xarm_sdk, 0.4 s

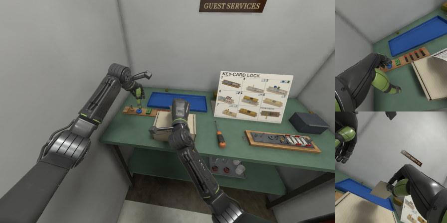R 593 -102 1059, 82 -11 -57, 55 -15 82, 0, tips 16 41 124, 17 51 125, 7 45 63, -10 43 56, -22 42 51. L 666 72 1047, -8 -13 -99, -99 9 7, 80, tips 15 1 125, 21 -94 126, 4 -94 125, -12 -95 122, -28 -96 107. Base. Head -6 41. Camera 108 -9 1452, 75 -8 -66, -11 -99 0
right.set_servo_cartesian([593.3, -101.5, 1059.0, 124.5, -3.5, 80.3])
right.set_gripper_position(0)
right.move_thumb(16.3, 40.7, 123.6)
right.move_index(17.3, 51.3, 125.1)
right.move_middle(6.7, 44.7, 62.8)
right.move_ring(-10.1, 43.2, 55.7)
right.move_little(-22.1, 42.0, 50.9)
left.set_servo_cartesian([666.0, 72.2, 1046.8, 176.1, -7.9, -94.9])
left.set_gripper_position(709)
left.move_thumb(15.0, 0.9, 124.6)
left.move_index(21.2, -94.3, 125.5)
left.move_middle(4.3, -94.2, 125.2)
left.move_ring(-12.3, -95.0, 121.8)
left.move_little(-27.6, -95.9, 106.6)
base.move(0.0, 0.0, 0.0)
head.move(-6.1, 41.0)

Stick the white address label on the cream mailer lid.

right.set_servo_cartesian([588.8, -98.8, 1018.2, 124.2, -3.2, 76.9])
right.move_thumb(18.9, 48.7, 120.8)
right.move_index(18.3, 41.5, 121.1)
right.move_middle(6.8, 44.7, 62.7)
right.move_ring(-10.4, 42.6, 55.8)
right.move_little(-21.7, 42.0, 51.0)
left.set_servo_cartesian([666.1, 72.5, 1046.6, 176.1, -7.8, -94.9])
left.set_gripper_position(705)
left.move_thumb(15.1, 0.5, 124.6)
left.move_index(21.4, -94.3, 124.8)
left.move_middle(3.9, -93.8, 125.2)
left.move_ring(-12.4, -94.6, 121.5)
left.move_little(-27.9, -95.8, 106.7)
base.move(0.0, 0.1, 0.0)
head.move(-6.0, 41.0)
